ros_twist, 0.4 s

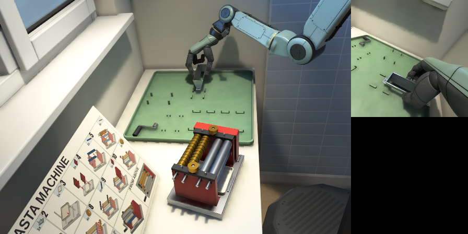R 613 200 62, -18 18 -97, 71 70 0, 31, tips 20 31 148, 30 83 150, 8 80 150, -13 48 76. Base. Camera -366 913 720, 70 -40 -59, -56 -82 -11

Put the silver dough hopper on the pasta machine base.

twist: {linear: {x: -0.001, y: 0.000, z: 0.033}, angular: {x: 0.00, y: 0.00, z: 0.00}}
gripper: {position: 0.016}
thumb: {thumb_x: 0.001, thumb_y: 0.003, thumb_z: -0.001}
index: {index_x: -0.001, index_y: -0.008, index_z: -0.002}
middle: {middle_x: 0.000, middle_y: -0.008, middle_z: -0.003}
ring: {ring_x: 0.000, ring_y: 0.004, ring_z: -0.011}
cmd_vel: {linear: {x: 0.000, y: 0.000}, angular: {z: 0.000}}
